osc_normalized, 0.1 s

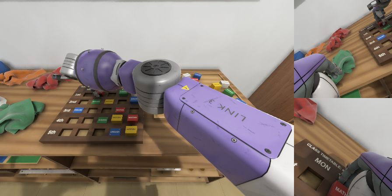R 653 158 842, 0 0 -100, 99 -14 0, 29, tips 15 22 125, 24 66 126, 6 66 126, -10 44 55. L 300 474 993, 0 0 -100, -100 0 0, 96, tips 15 12 123, 21 -106 124, 4 -106 125, -13 -107 122. Base. Head -10 44. Camera 194 -15 1209, 70 -13 -70, -18 -98 0

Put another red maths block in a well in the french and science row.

[0.000, 0.001, 0.018, 0.000, 0.000, 0.000, 0.31, 0.000, -0.007, 0.000, 0.000, 0.000, 0.000, 0.000, 0.000, 0.000, 0.000, 0.000, 0.000, 0.000, 0.000, 0.000, 0.000, 0.000, 0.000, -1.00, 0.000, 0.000, 0.000, 0.000, 0.000, 0.000, 0.000, 0.000, 0.000, 0.000, 0.000, 0.000, 0.000, 0.000, 0.000, 0.000, 0.000]
